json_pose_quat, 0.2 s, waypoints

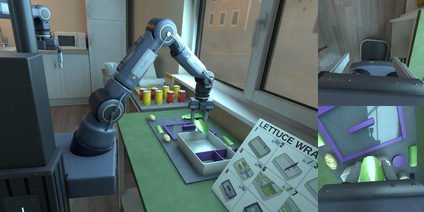R 196 -634 107, 0 1 -100, -12 -99 -1, 51. L 368 82 344, 0 0 -100, 0 -100 0, 110. Base. Camera -677 -254 530, 92 -18 -35, -18 -98 5
{"right": {"position": [0.196, -0.634, 0.107], "rotation": [0.003, -0.998, 0.062, 0.000], "gripper": 0.051}, "left": {"position": [0.368, 0.082, 0.344], "rotation": [0.001, -1.000, 0.000, 0.001], "gripper": 0.110}, "base": [0.000, 0.000, 0.000]}

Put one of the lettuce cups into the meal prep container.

{"right": {"position": [0.153, -0.641, 0.100], "rotation": [0.001, -0.999, -0.044, 0.004], "gripper": 0.049}, "left": {"rotation": [0.000, -1.000, 0.000, 0.000]}, "base": [0.000, 0.000, 0.001]}
